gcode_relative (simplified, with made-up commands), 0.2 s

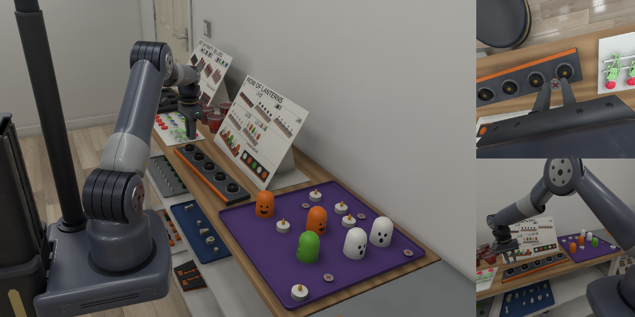R 329 532 96, 0 0 -100, -26 96 -1, 23. Base. Camera 108 -792 738, 26 84 -48, 96 -28 2

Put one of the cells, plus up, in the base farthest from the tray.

G91 G1 X-3.4 Y16.1 Z-5.9 A0.0 B0.0 C0.0 S16.8
